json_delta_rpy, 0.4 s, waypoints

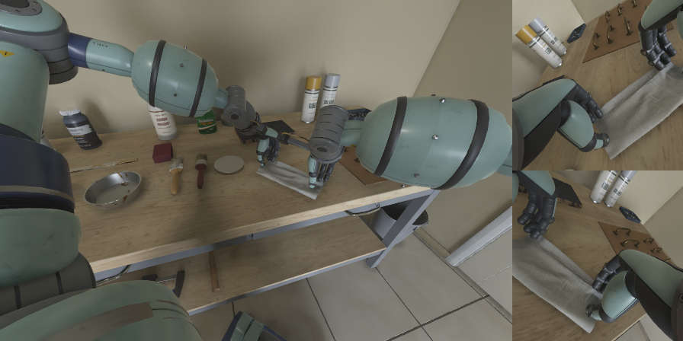R 536 91 33, 0 0 -100, 100 0 0, 28, tips 15 25 124, 21 68 125, 4 68 125, -12 68 122. L 555 248 36, -2 0 -100, -97 25 2, 27, tips 15 -26 124, 21 -68 125, 4 -68 125, -13 -68 122. Camera 122 43 363, 69 39 -61, 49 -87 -1

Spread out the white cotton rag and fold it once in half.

{"right": {"position": {"x": 12.2, "y": -9.4, "z": -20.0}, "rotation": {"roll": 0.1, "pitch": -0.2, "yaw": 0.0}, "thumb": {"thumb_x": 0.0, "thumb_y": 0.1, "thumb_z": 0.0}, "index": {"index_x": 0.1, "index_y": 0.7, "index_z": -0.5}, "middle": {"middle_x": 0.5, "middle_y": 0.6, "middle_z": -0.3}, "ring": {"ring_x": 0.0, "ring_y": 0.2, "ring_z": 0.1}}, "left": {"position": {"x": 16.5, "y": -4.7, "z": -20.0}, "rotation": {"roll": -0.2, "pitch": -0.4, "yaw": -0.1}, "thumb": {"thumb_x": -0.2, "thumb_y": 0.2, "thumb_z": 0.5}, "middle": {"middle_x": -0.3, "middle_y": -0.6, "middle_z": 0.6}, "ring": {"ring_x": 0.8, "ring_y": -0.1, "ring_z": -0.1}}}
